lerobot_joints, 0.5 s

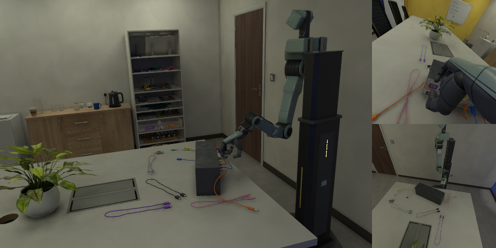R joints -103 13 108 -17 -82 51, -16 588 962, -24 21 -95, 58 81 3, 15, tips 22 32 128, 23 80 131, 8 53 89, -13 48 80. Torso joints 702. Base. Camera -1240 1452 1574, 87 -42 -26, -45 -89 -5
{"j1.pos": -102.6, "j2.pos": 13.0, "j3.pos": 107.7, "j4.pos": -17.3, "j5.pos": -82.0, "j6.pos": 50.6, "grip.pos": 13, "thumb_x.pos": 22.0, "thumb_y.pos": 32.4, "thumb_z.pos": 128.4, "index_x.pos": 23.1, "index_y.pos": 80.0, "index_z.pos": 130.7, "middle_x.pos": 8.3, "middle_y.pos": 52.6, "middle_z.pos": 89.1, "ring_x.pos": -13.5, "ring_y.pos": 48.3, "ring_z.pos": 79.7, "t1.pos": 701.5, "forward.pos": 0.0, "left.pos": 0.0, "turn_left.pos": 0.0}

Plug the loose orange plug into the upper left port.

{"j1.pos": -99.3, "j2.pos": 16.2, "j3.pos": 103.8, "j4.pos": -0.2, "j5.pos": -77.8, "j6.pos": 30.2, "grip.pos": 13, "thumb_x.pos": 22.0, "thumb_y.pos": 32.2, "thumb_z.pos": 128.4, "index_x.pos": 22.6, "index_y.pos": 79.8, "index_z.pos": 130.6, "middle_x.pos": 8.2, "middle_y.pos": 51.9, "middle_z.pos": 88.7, "ring_x.pos": -13.5, "ring_y.pos": 48.0, "ring_z.pos": 79.0, "t1.pos": 701.5, "forward.pos": 0.1, "left.pos": 0.0, "turn_left.pos": 0.0}
